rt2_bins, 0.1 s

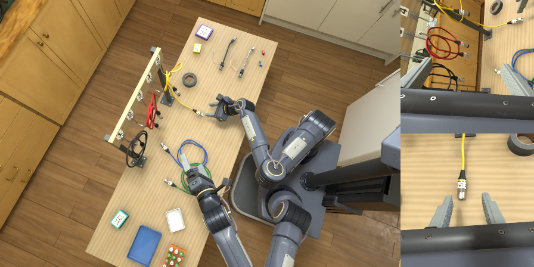R 532 -157 80, 69 1 -72, 3 -100 1, 46. L 487 158 334, 64 -66 -39, -53 -1 -85, 110. Base. Camera 403 282 1222, 11 -26 -96, -93 -37 -1

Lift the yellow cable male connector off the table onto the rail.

0 132 129 124 128 128 126 148 128 128 128 128 128 128 0 128 128 128
